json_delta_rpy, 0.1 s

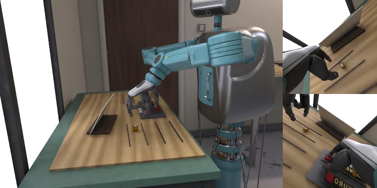R 422 29 58, -15 26 -95, 99 -1 -15, 16, tips 15 26 124, 15 69 126, 6 44 74. L 503 220 96, 1 0 -100, -100 0 -1, 27, tips 15 -18 125, 15 -76 126, 7 -43 74. Base. Camera 588 1140 401, -10 -97 -24, -99 12 -4

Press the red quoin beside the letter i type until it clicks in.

{"right": {"position": {"x": 3.9, "y": -0.5, "z": 0.8}, "rotation": {"roll": -0.2, "pitch": -1.9, "yaw": 0.0}, "grip": 0.17}}
